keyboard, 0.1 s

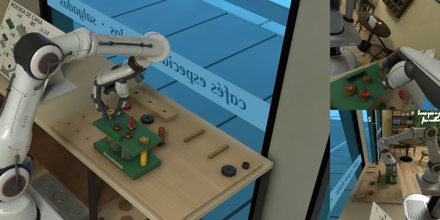R -137 1012 1450, -3 100 0, -97 -2 23, 20, tips 22 45 176, 34 86 178, 9 87 178, -14 61 79, -31 59 72. Base. Camera 1176, 3 57 82, 100 -5 0

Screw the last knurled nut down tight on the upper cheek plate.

> f2 x15
